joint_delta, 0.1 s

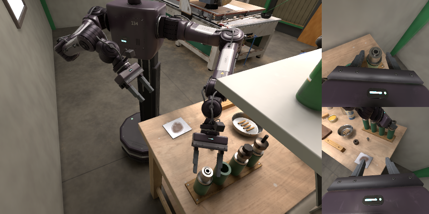R joints 75 3 -59 83 -68 -13 -103, 487 235 1127, 13 74 -66, 99 -17 0, 60. L joints 101 75 -117 83 -23 -12 -75, 668 521 1014, 79 13 -60, 17 -99 0, 64. Torso joints 755. Camera 966 447 1542, -70 -22 -68, -32 95 2

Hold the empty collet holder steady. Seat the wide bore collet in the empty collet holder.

R500499500498500500499500 L499500499499501501500501
